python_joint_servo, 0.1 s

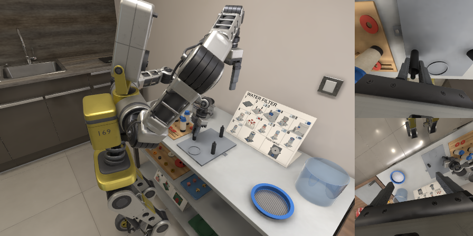R joints 158 30 -123 84 -36 105 -136, 363 -176 515, 0 0 -100, 0 100 0, 110. L joints 89 23 -113 80 -74 76 52, 438 110 61, -26 0 -97, -2 -100 0, 23. Torso joints 414. Base. Camera -68 -728 767, 36 77 -53, 91 -40 3
right.servo_j([2.766, 0.527, -2.155, 1.472, -0.625, 1.839, -2.374])
right.gripper.move(0.110)
left.servo_j([1.551, 0.399, -1.969, 1.400, -1.291, 1.321, 0.902])
left.gripper.move(0.023)
torso.move(0.414)
base.move(0.000, 0.000, 0.000)

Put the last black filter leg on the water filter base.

right.servo_j([2.767, 0.527, -2.155, 1.471, -0.624, 1.840, -2.374])
left.servo_j([1.547, 0.398, -1.972, 1.402, -1.295, 1.316, 0.904])
left.gripper.move(0.060)
